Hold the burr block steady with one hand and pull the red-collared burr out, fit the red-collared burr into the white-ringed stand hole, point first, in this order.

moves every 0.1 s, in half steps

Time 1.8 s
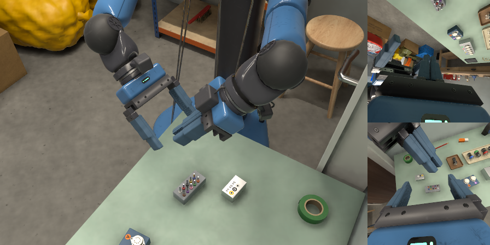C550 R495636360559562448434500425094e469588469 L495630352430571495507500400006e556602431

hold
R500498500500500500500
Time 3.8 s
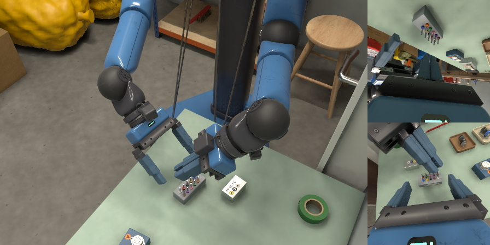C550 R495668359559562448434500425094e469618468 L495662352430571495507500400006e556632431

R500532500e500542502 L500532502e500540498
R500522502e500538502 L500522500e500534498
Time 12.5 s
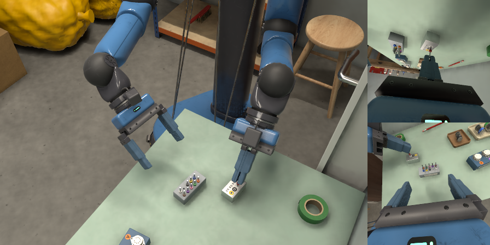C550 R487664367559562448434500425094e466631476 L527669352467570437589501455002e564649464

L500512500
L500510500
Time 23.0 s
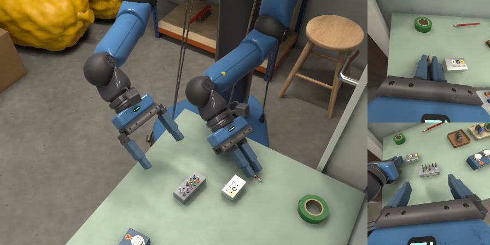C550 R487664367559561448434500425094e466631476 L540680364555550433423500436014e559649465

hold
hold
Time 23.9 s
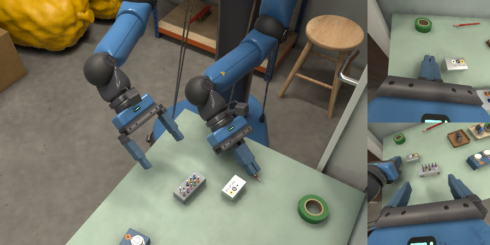C550 R487664367559562448434500425094e466631476 L540679364555550433423500436002e559649465

L500480500499494510500
L502474500498488522500
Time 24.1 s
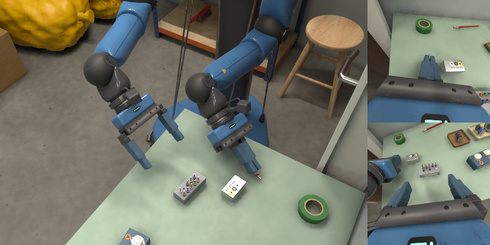C550 R487664367559562448434500425094e466631476 L540677364554553435425496434002e559649464

L504470498493476540500
L504472498492464555500
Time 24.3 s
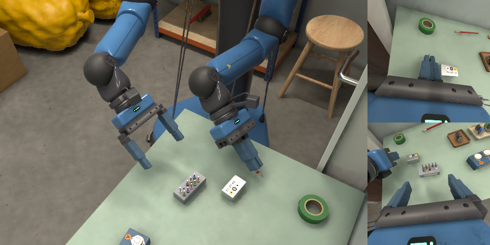C550 R487664367559561448434500425094e466631476 L540673364551560439435481427002e558649463

L502474498491460563500
L500476498491458563500
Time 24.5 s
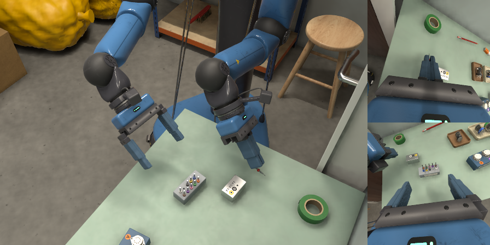C550 R487664367559561448434500425094e466631476 L540671364544570444454464419002e558649462

L496476498493456562500
L494478495495456560500
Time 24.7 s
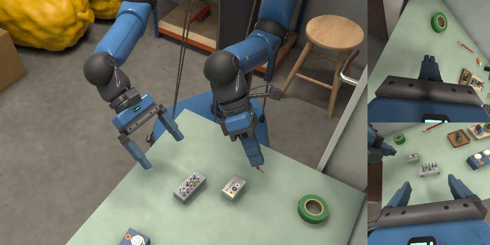C550 R487664367559561448434500425094e466631476 L540668363535578449478454414002e557648459

L491482493495456560500
L487484490495456558500
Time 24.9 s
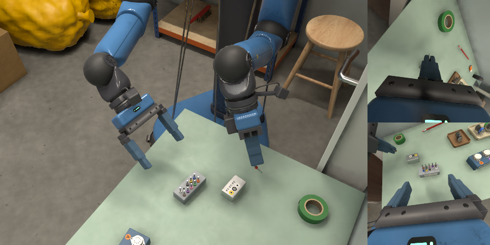C550 R487664367559561448434500425094e466631476 L539666362525585453505450413002e557648457

L483486486497456558500
L481492486499456558500
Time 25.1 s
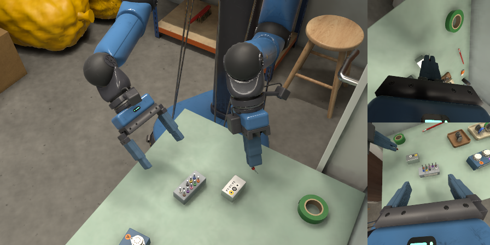C550 R487664367559561448434500425094e466631476 L537665361513589455530454417002e557647454

L480498484502458557500
L478502483502458555500
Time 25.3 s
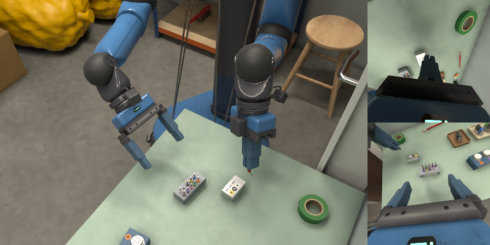C550 R487664367559561448434500425094e466631476 L534665359501590457553463423002e558647452

L478506485504458555500
L481510488504460555500
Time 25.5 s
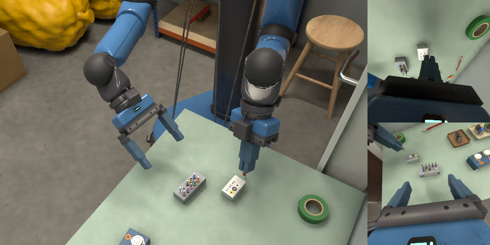C550 R487664367559562448434500425094e466631476 L532666357489590458571478433002e559647451

L485510492505468547500
L489510495504476535500
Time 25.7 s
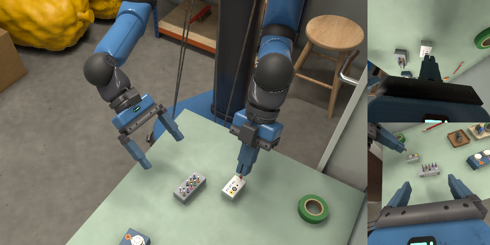C550 R487664367559562448434500425094e466631476 L530667356479588458581492441002e561647452

L493506495503484523500
L496504498502490514500
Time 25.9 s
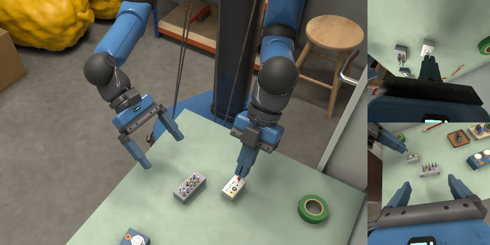C550 R487664367559562448434500425094e466631476 L530668356474587458584499446002e561647453

hold
hold
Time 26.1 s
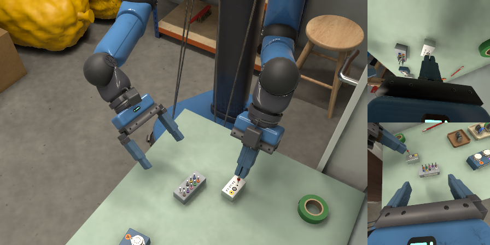C550 R487664367559562448434500425094e466631476 L530668356473587458585500447002e562647453

hold
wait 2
L500504502500500502500
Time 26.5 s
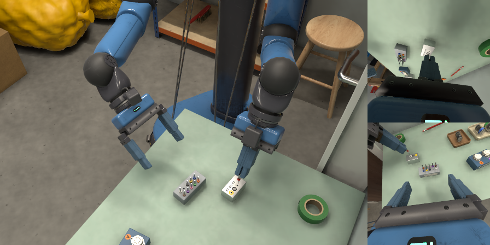C550 R487664367559562448434500425094e466631476 L530668356473587458585500447002e562647453

L500508502
L500510502
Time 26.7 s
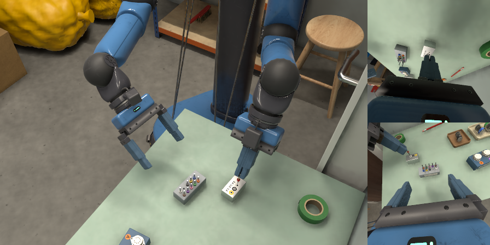C550 R487664367559562448434500425094e466631476 L530669356473586458585501447002e562648454

L500510500
L500510500
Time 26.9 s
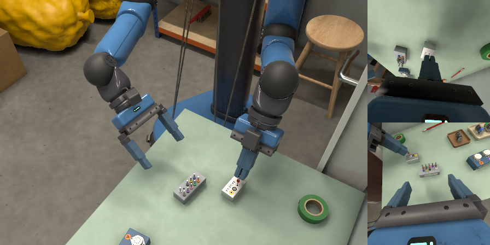C550 R487664367559562448434500425094e466631476 L530671356473586458585501447002e562648454

L500510500
L500510500
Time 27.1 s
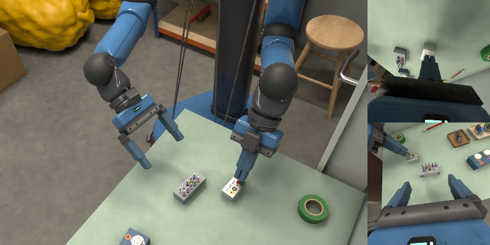C550 R487664367559562448434500425094e466631476 L530672356473586458585501447002e562648454

L500510500
L500512502
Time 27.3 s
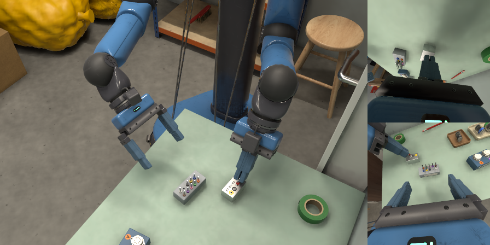C550 R487664367559562448434500425094e466631476 L530673356473586458585501447002e562648455

L500512502
L500508500
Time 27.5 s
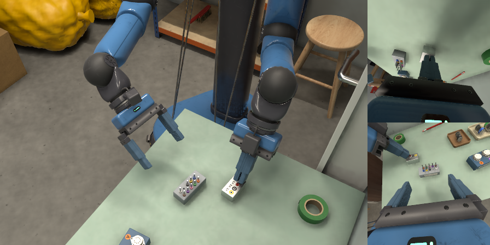C550 R487664367559562448434500425094e466631476 L529675356473586458585501447002e562648455

L500504500
hold
hold
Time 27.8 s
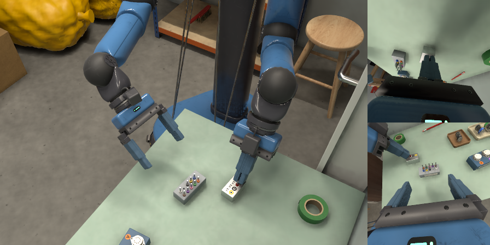C550 R487664367559561448434500425094e466631476 L529675356473586457585500447002e562648456

L500502500500500500500
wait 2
L500500500500500500518
hold
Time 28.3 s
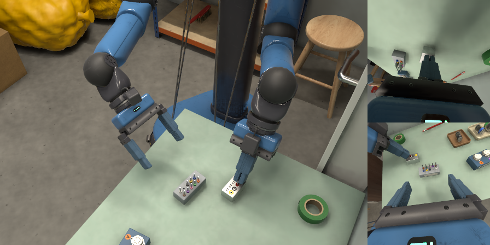C550 R487664367559562448434500425094e466631476 L529675356472586457585500447002e562648456

hold
hold
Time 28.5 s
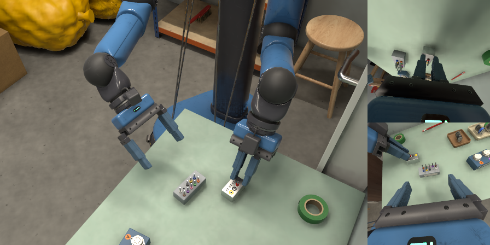C550 R487664367559562448434500425094e466631476 L529675356473586457585500447020e562648456

hold
hold
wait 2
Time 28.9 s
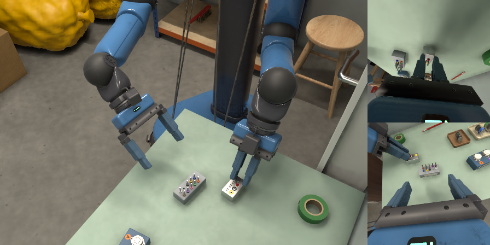C550 R487664367559562448434500425094e466631476 L529675356473586457585500447020e562648456

L500488502500500500530
L500476502
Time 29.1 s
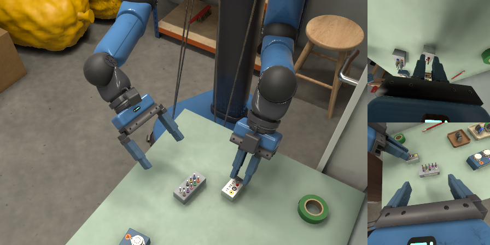C550 R487664367559562448434500425094e466631476 L529673356473586457585500447020e562648456

L502456504
L505438507
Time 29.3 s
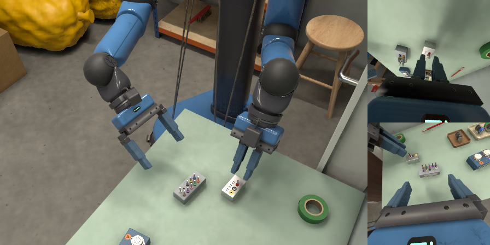C550 R487664367559562448434500425094e466631476 L530667357473586457585500447026e562648455

L507432511
L509436513
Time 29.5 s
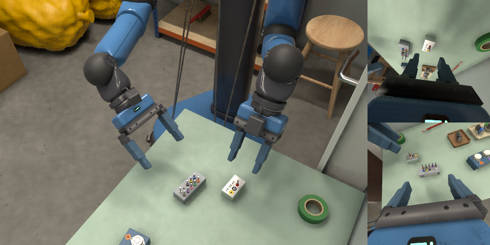C550 R487664367559561448434500425094e466631476 L531660358473586457585500447050e562647453

L507454511
L505472507
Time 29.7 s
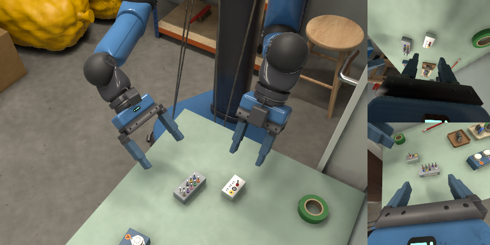C550 R487664367559561448434500425094e466631476 L531655359473586457585500447050e561647451

L502486502
hold
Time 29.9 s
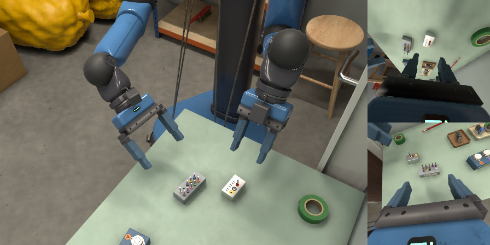C550 R487664367559562448434500425094e466631476 L532654359473586457585500447050e561647451

hold
hold
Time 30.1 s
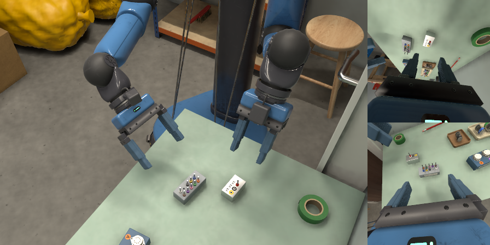C550 R487664367559562448434500425094e466631476 L531654359473586457585500447050e561647450

L500500502
hold
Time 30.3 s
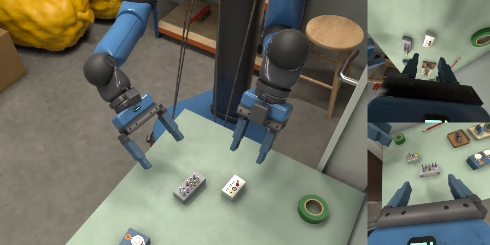C550 R487664367559562448434500425094e466631476 L531654359473586457585500447050e561647450

hold
hold
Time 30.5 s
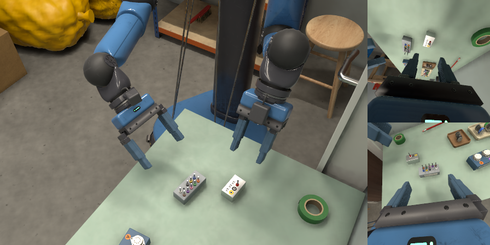C550 R487664367559562448434500425094e466631476 L531654359473586457585500447050e561647451

hold
hold
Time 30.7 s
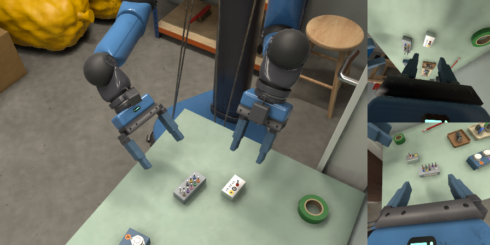C550 R487664367559562448434500425094e466631476 L531654359473586457585500447050e561647451

done
